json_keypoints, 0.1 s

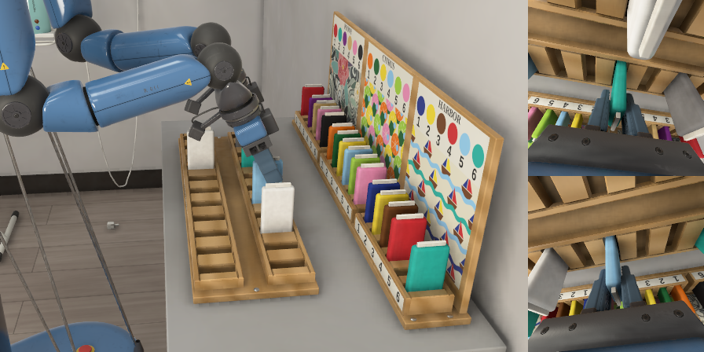R 503 -175 924, 42 0 -91, 1 100 0, 20. L 503 -19 923, 42 0 -91, 1 100 0, 23. Base. Camera 311 -1162 1412, 16 88 -44, 99 -16 3
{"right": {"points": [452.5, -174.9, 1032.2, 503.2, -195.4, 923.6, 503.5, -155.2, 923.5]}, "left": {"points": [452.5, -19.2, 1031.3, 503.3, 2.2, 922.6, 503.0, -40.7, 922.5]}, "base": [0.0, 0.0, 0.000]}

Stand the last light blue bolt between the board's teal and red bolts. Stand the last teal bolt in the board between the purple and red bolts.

{"right": {"points": [452.5, -175.0, 1032.3, 503.4, -185.4, 923.7, 503.5, -165.4, 923.7]}, "left": {"points": [452.6, -19.2, 1031.4, 503.2, -9.3, 922.6, 503.1, -29.3, 922.6]}, "base": [0.0, 0.1, 0.000]}
